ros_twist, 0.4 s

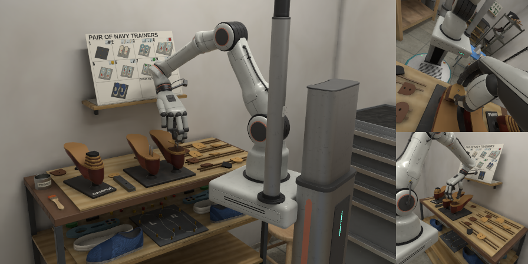R 486 29 178, 0 0 -100, -92 39 0, 35, tips 22 39 176, 33 93 177, 9 98 178, -14 61 80, -31 60 73. Base. Camera -719 1252 717, 64 -72 -29, -75 -67 0

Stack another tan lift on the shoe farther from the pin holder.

twist: {linear: {x: 0.001, y: 0.001, z: -0.007}, angular: {x: 0.00, y: 0.00, z: 0.00}}
gripper: {position: 0.020}
thumb: {thumb_x: 0.000, thumb_y: 0.000, thumb_z: 0.000}
index: {index_x: 0.000, index_y: 0.000, index_z: 0.000}
middle: {middle_x: 0.000, middle_y: 0.000, middle_z: 0.000}
ring: {ring_x: 0.000, ring_y: 0.000, ring_z: 0.000}
little: {little_x: 0.000, little_y: 0.000, little_z: 0.000}
cmd_vel: {linear: {x: 0.000, y: 0.000}, angular: {z: 0.000}}
